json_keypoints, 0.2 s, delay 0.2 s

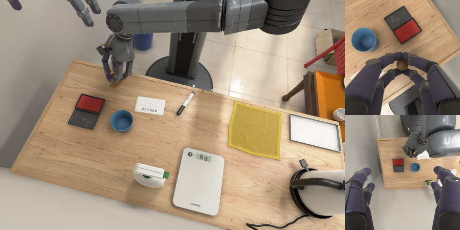R 561 -276 1300, 0 0 -100, 0 100 0, 151, tips 22 -87 176, 22 87 176, -22 87 176, -22 -87 176. L 509 -225 962, 34 -24 -91, -57 -82 0, 0, tips 22 7 175, 22 -7 175, -22 -7 175, -22 7 175. Camera 903 63 1625, -40 -3 -92, -23 97 7
{"right": {"points": [560.9, -276.3, 1419.8, 560.8, -362.0, 1299.9, 560.8, -190.7, 1299.8], "thumb": [22.1, -87.4, 176.0], "index": [22.1, 87.2, 176.1], "middle": [-22.1, 87.2, 176.1], "ring": [-22.1, -87.2, 176.1]}, "left": {"points": [467.7, -196.4, 1070.8, 503.4, -233.6, 962.0, 514.8, -217.2, 962.0], "thumb": [22.3, 6.6, 175.4], "index": [22.1, -7.5, 175.5], "middle": [-22.1, -7.1, 175.3], "ring": [-22.1, 7.1, 175.2]}}

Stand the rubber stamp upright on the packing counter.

{"right": {"points": [560.9, -276.1, 1419.8, 560.9, -361.7, 1299.8, 560.9, -190.4, 1299.8]}, "left": {"points": [456.9, -217.5, 1030.7, 491.5, -255.4, 921.8, 503.4, -239.3, 921.8], "thumb": [22.2, -3.2, 171.0], "index": [22.1, 7.0, 168.8], "middle": [-22.1, 6.8, 168.7], "ring": [-22.1, -7.0, 168.6]}}
